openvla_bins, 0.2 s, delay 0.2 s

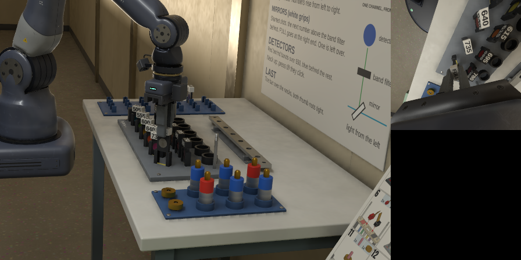R -70 1 1386, -6 96 29, 49 -22 85, 15. Base. Camera 505, 6 -95 -29

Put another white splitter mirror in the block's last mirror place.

127 139 132 128 128 128 0 128 128 128
